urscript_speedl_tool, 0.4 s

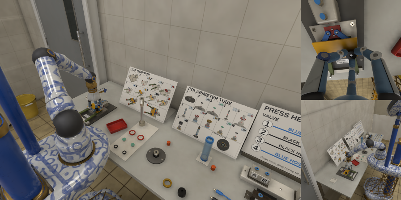R -368 770 997, 0 100 1, 27 1 -96, 21, tips 0 -18 145, 18 7 146, -13 12 145. Base. Camera 1631, 1 57 82, 100 -2 0

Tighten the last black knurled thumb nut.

speedl(in_tool([0.000, 0.000, 0.000, 0.00, 0.00, 0.36]), a=5)
rq_move(224)
set_thumb([0.003, 0.001, -0.001])
set_index([-0.002, 0.003, -0.003])
set_middle([-0.002, -0.003, -0.002])
set_base([0.000, 0.000, 0.000])
